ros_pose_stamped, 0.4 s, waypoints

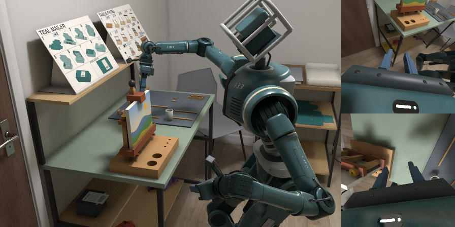R 494 -384 243, 18 23 -96, 8 -97 -22, 54. L 312 357 167, 44 -76 -48, -87 -50 -1, 32. Base. Camera 441 1317 835, -5 -92 -39, -100 6 -3
right_pose: {position: {x: 0.4935, y: -0.3842, z: 0.2429}, orientation: {x: -0.988, y: -0.027, z: -0.096, w: 0.114}}
right_gripper: {position: 0.0544}
left_pose: {position: {x: 0.3116, y: 0.3567, z: 0.1672}, orientation: {x: 0.745, y: -0.433, z: 0.441, w: 0.252}}
left_gripper: {position: 0.0317}
base: {forward: 0.0000, left: 0.0000, turn_left: 0.000}

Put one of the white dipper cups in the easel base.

right_pose: {position: {x: 0.4202, y: -0.4760, z: 0.1592}, orientation: {x: -0.952, y: -0.236, z: -0.160, w: 0.114}}
left_pose: {position: {x: 0.3116, y: 0.3566, z: 0.1669}, orientation: {x: 0.745, y: -0.433, z: 0.441, w: 0.252}}
base: {forward: -0.0002, left: -0.0001, turn_left: 0.000}
